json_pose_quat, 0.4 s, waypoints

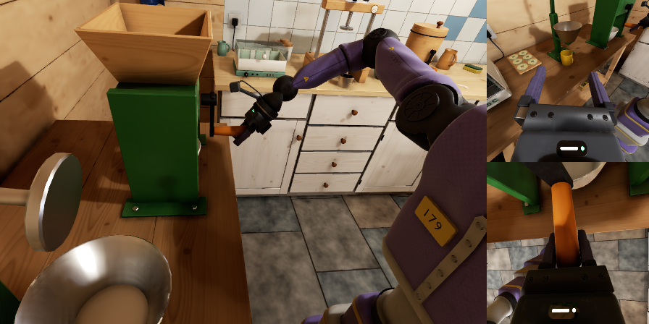R 326 -415 123, 63 11 -77, 0 -99 -14, 31. L 218 318 263, 73 -68 -7, -68 -71 -17, 68. Camera 414 183 521, -14 -77 -62, -99 11 9
{"right": {"position": [0.326, -0.415, 0.123], "rotation": [0.068, -0.940, 0.024, -0.335], "gripper": 0.031}, "left": {"position": [0.218, 0.318, 0.263], "rotation": [0.194, 0.656, -0.325, 0.653], "gripper": 0.068}}

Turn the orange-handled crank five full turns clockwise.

{"right": {"position": [0.326, -0.395, 0.115], "rotation": [0.067, -0.940, 0.024, -0.333], "gripper": 0.000}, "left": {"position": [0.219, 0.318, 0.263]}}
